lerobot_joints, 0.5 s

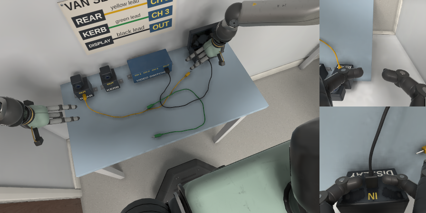R joints 97 36 -119 87 -56 -1 51, 629 -230 40, 21 4 -98, -2 100 3, 31, tips 0 -25 129, 23 93 137, 0 23 131, -23 98 133. L joints 120 77 -125 100 -71 1 18, 520 502 143, 25 -1 -97, 5 100 0, 29, tips 0 24 129, 23 -102 130, 0 -23 131, -23 -102 129. Torso joints 721. Base. Camera 138 181 824, 39 -12 -91, -35 -94 -3
{"right_j1.pos": 97.2, "right_j2.pos": 35.5, "right_j3.pos": -119.1, "right_j4.pos": 87.1, "right_j5.pos": -56.2, "right_j6.pos": -1.1, "right_j7.pos": 51.4, "right_grip.pos": 24, "right_thumb_x.pos": 0.0, "right_thumb_y.pos": -25.5, "right_thumb_z.pos": 128.6, "right_index_x.pos": 23.0, "right_index_y.pos": 93.0, "right_index_z.pos": 137.2, "right_middle_x.pos": 0.0, "right_middle_y.pos": 22.8, "right_middle_z.pos": 130.7, "right_ring_x.pos": -23.0, "right_ring_y.pos": 98.1, "right_ring_z.pos": 133.1, "left_j1.pos": 120.3, "left_j2.pos": 77.5, "left_j3.pos": -124.5, "left_j4.pos": 99.7, "left_j5.pos": -70.5, "left_j6.pos": 0.7, "left_j7.pos": 18.5, "left_grip.pos": 23, "left_thumb_x.pos": 0.0, "left_thumb_y.pos": 24.2, "left_thumb_z.pos": 129.2, "left_index_x.pos": 23.0, "left_index_y.pos": -101.7, "left_index_z.pos": 130.1, "left_middle_x.pos": 0.0, "left_middle_y.pos": -22.8, "left_middle_z.pos": 130.6, "left_ring_x.pos": -23.0, "left_ring_y.pos": -102.4, "left_ring_z.pos": 128.9, "t1.pos": 721.0, "forward.pos": 0.0, "left.pos": 0.0, "turn_left.pos": 0.0}

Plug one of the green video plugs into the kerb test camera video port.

{"right_j1.pos": 105.8, "right_j2.pos": 39.2, "right_j3.pos": -117.5, "right_j4.pos": 103.6, "right_j5.pos": -60.4, "right_j6.pos": -0.1, "right_j7.pos": 49.1, "right_grip.pos": 21, "right_thumb_x.pos": 0.0, "right_thumb_y.pos": -23.7, "right_thumb_z.pos": 128.8, "right_index_x.pos": 23.0, "right_index_y.pos": 103.2, "right_index_z.pos": 128.8, "right_middle_x.pos": 0.0, "right_middle_y.pos": 20.5, "right_middle_z.pos": 130.2, "right_ring_x.pos": -23.0, "right_ring_y.pos": 101.9, "right_ring_z.pos": 129.6, "left_j1.pos": 120.5, "left_j2.pos": 77.4, "left_j3.pos": -124.5, "left_j4.pos": 99.6, "left_j5.pos": -70.8, "left_j6.pos": 0.8, "left_j7.pos": 18.5, "left_grip.pos": 23, "left_thumb_x.pos": 0.0, "left_thumb_y.pos": 24.0, "left_thumb_z.pos": 129.1, "left_index_x.pos": 23.0, "left_index_y.pos": -102.4, "left_index_z.pos": 130.1, "left_middle_x.pos": 0.0, "left_middle_y.pos": -23.2, "left_middle_z.pos": 131.0, "left_ring_x.pos": -23.0, "left_ring_y.pos": -102.1, "left_ring_z.pos": 129.1, "t1.pos": 718.9, "forward.pos": 0.2, "left.pos": 0.0, "turn_left.pos": 0.0}
